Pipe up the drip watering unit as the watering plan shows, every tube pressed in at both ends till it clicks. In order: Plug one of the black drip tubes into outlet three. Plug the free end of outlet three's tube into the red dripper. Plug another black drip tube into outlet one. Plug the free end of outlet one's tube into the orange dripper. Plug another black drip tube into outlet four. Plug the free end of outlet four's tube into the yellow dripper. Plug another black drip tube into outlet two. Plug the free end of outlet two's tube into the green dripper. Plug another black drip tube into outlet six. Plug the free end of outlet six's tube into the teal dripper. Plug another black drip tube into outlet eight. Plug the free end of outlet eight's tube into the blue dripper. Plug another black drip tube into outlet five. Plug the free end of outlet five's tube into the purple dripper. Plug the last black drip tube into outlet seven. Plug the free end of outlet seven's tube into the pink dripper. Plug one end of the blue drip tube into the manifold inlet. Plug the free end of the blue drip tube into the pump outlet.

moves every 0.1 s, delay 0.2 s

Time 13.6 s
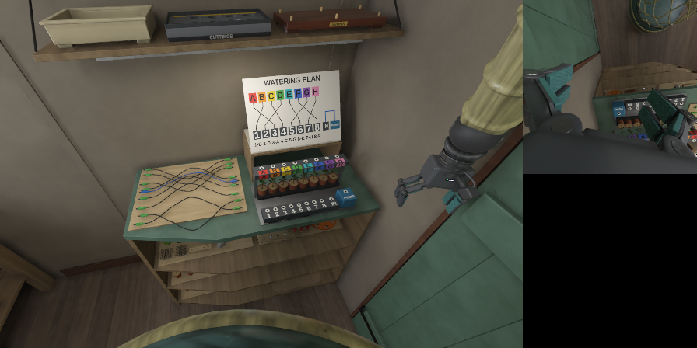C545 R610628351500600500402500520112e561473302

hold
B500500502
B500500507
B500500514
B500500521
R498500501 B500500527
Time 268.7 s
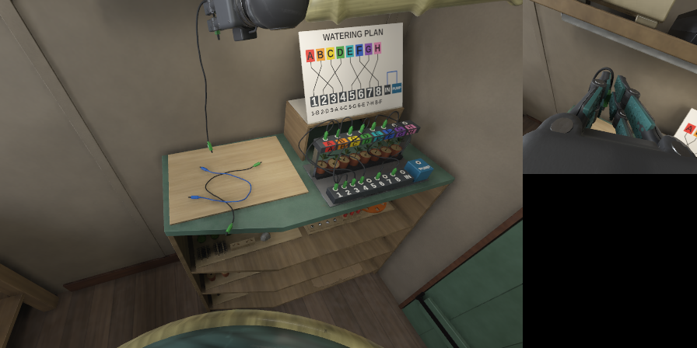C545 R478530398447526581584500554011e620501309

hold
hold
hold
hold
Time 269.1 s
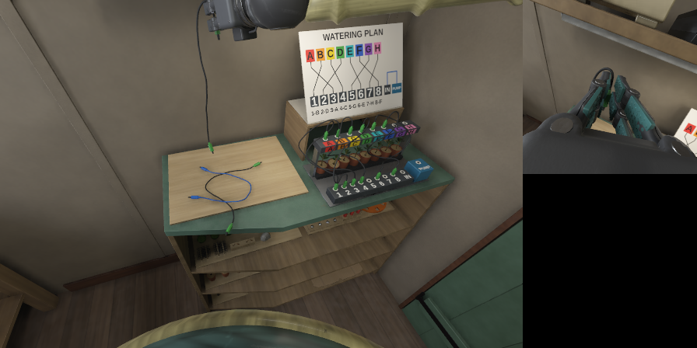C545 R478530398447526581584500554011e620501309

hold
hold
hold
hold
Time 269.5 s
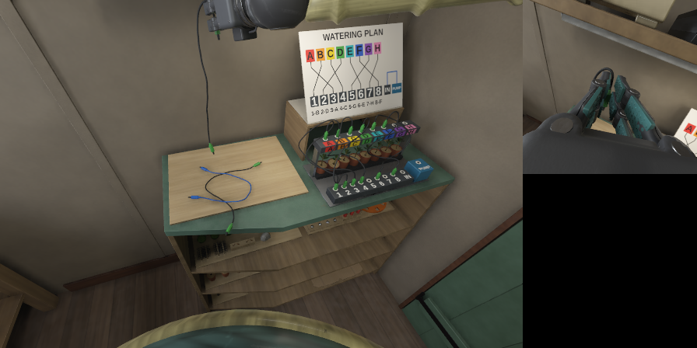C545 R478530398447526581584500554011e620501309

hold
hold
hold
hold
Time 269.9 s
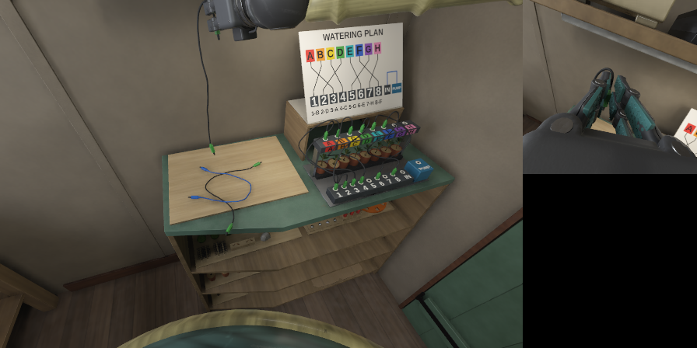C545 R478530398447526581584500554011e620501309

hold
hold
hold
hold
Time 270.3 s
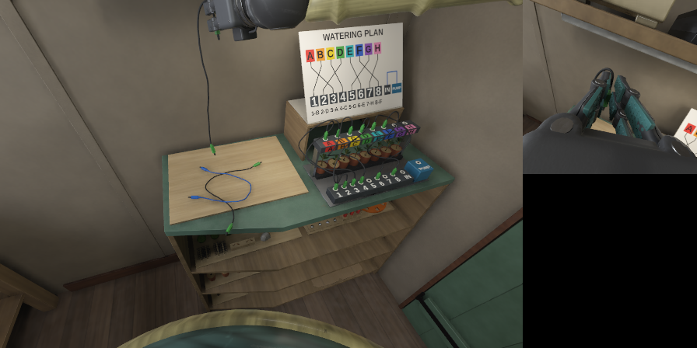C545 R478530398447526581584500554011e620501309

hold
hold
hold
hold
hold
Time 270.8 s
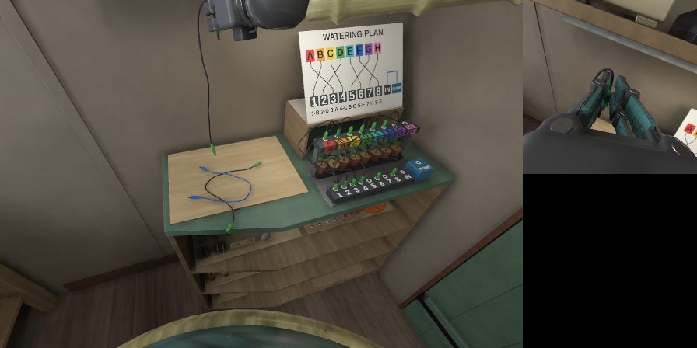C545 R478530398447526581584500554011e620501309

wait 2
R512510498
R526520495
R537527494
R542532494
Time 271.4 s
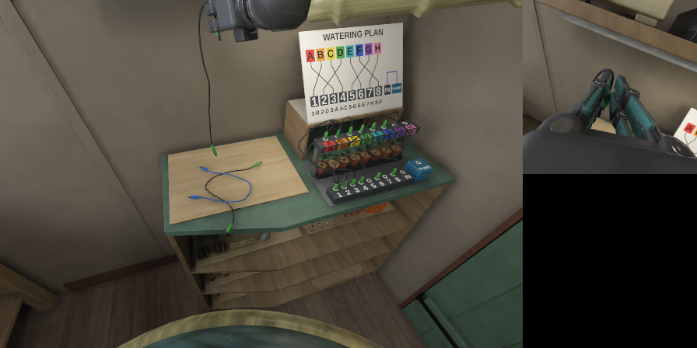C545 R481533397448526581584500554011e626504307

R542535494
R541535493
R542534493
R543533493
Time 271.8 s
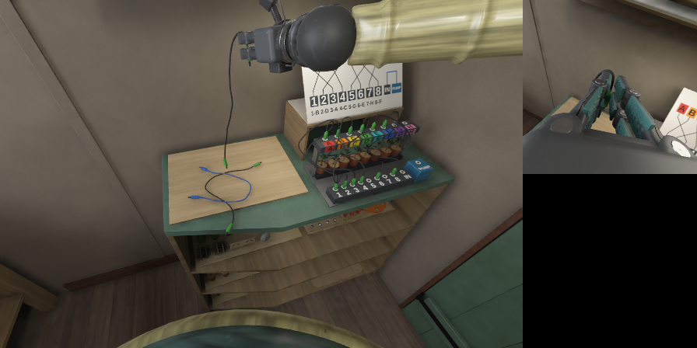C545 R499547394447526581584500555011e642517302

R544532495
R545530497
R546529499
R547527499
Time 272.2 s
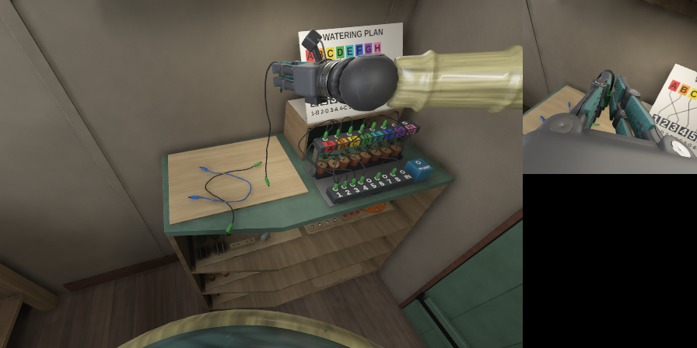C545 R521563391447526581584500555011e658532291

R547528498501501500500
R546529496501502500500
R544533493502504500500
R541534489503505501500
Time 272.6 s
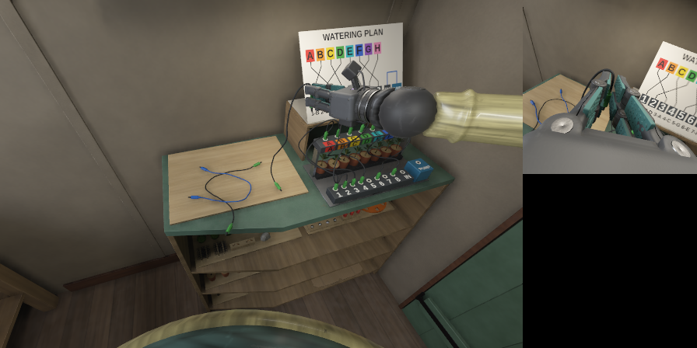C545 R542575390448525582585500553011e671545277

R540535487503506501500
R539535487503506501500
R538537489504506501500
R537539491504506502500
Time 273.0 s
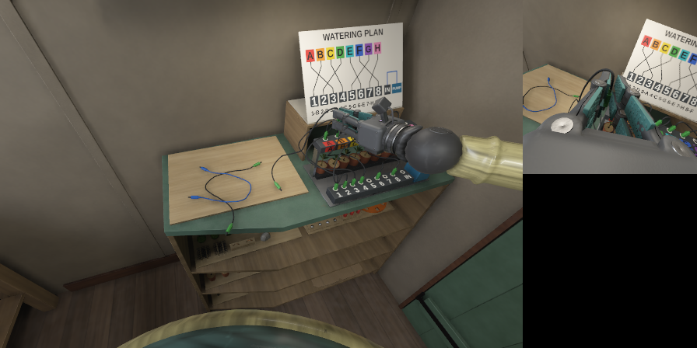C545 R560590385455520587589499546011e680563262

R536540493504507502500
R535542496504508502500
R533543499505509502500
R531543501506509502500
